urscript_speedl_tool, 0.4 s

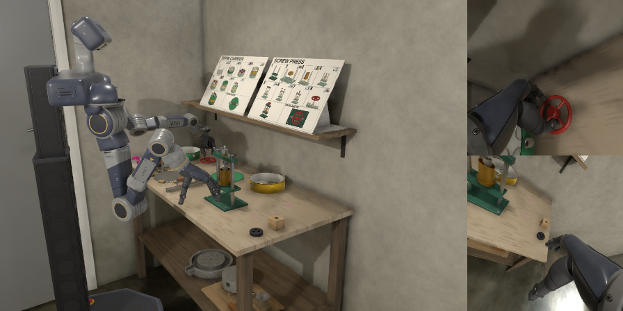R -121 492 1179, 0 100 0, 94 0 34, 96, tips 15 -12 123, 21 106 124, 4 106 125, -13 107 122, -28 104 102. L -150 602 2116, 0 100 0, -66 0 -75, 29, tips 15 -16 124, 15 -77 126, 6 -43 74, -10 -40 66, -22 -39 59. Base. Camera 656, 0 28 96, 100 1 0

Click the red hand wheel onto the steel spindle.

speedl(in_tool([0.000, 0.000, 0.000, 0.00, 0.00, 0.00]), a=5) # right
rq_move(0) # right
set_thumb([0.000, 0.000, 0.000]) # right
set_index([0.000, 0.000, 0.000]) # right
set_middle([0.000, 0.000, 0.000]) # right
set_ring([0.000, 0.000, 0.000]) # right
set_little([0.000, 0.000, 0.000]) # right
speedl(in_tool([-0.004, -0.005, 0.043, 0.00, 0.00, 0.02]), a=5) # left
rq_move(203) # left
set_thumb([-0.002, -0.018, 0.000]) # left
set_index([0.000, 0.021, 0.000]) # left
set_middle([0.000, 0.000, 0.000]) # left
set_ring([0.000, 0.000, 0.000]) # left
set_little([0.000, 0.000, 0.000]) # left
set_base([0.000, 0.000, 0.000])
